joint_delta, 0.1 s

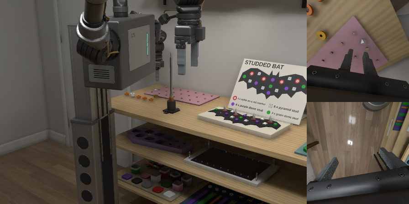R joints -27 142 34 98 -77 44 131, 477 -416 450, 0 0 -100, 0 100 0, 110. L joints 83 130 -116 70 -61 15 51, -106 781 96, 0 0 -100, -32 95 -1, 27. Torso joints 781. Base. Camera 804 -1465 679, -37 88 -29, 92 38 -2

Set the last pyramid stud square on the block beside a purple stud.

L537481441430522519474500 B500500500
